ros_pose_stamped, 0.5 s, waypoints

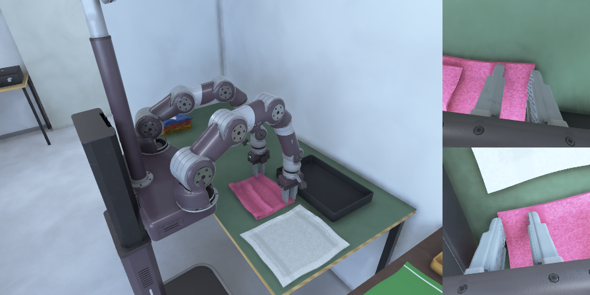R 495 -153 802, -1 0 -100, -100 7 1, 31. L 505 65 806, 1 0 -100, 100 -6 1, 30. Base. Camera -184 -806 1629, 42 75 -52, 85 -53 -7
right_pose: {position: {x: 0.4950, y: -0.1534, z: 0.8018}, orientation: {x: 0.683, y: -0.730, z: -0.006, w: 0.005}}
right_gripper: {position: 0.0307}
left_pose: {position: {x: 0.5048, y: 0.0655, z: 0.8056}, orientation: {x: 0.727, y: 0.686, z: 0.002, w: 0.004}}
left_gripper: {position: 0.0300}
base: {forward: 0.0000, left: 0.0000, turn_left: 0.000}

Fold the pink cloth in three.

right_pose: {position: {x: 0.4948, y: -0.1539, z: 0.7988}, orientation: {x: 0.683, y: -0.730, z: -0.005, w: 0.004}}
left_pose: {position: {x: 0.5057, y: 0.0656, z: 0.8031}, orientation: {x: 0.727, y: 0.686, z: 0.003, w: 0.005}}
base: {forward: 0.0000, left: -0.0002, turn_left: 0.000}
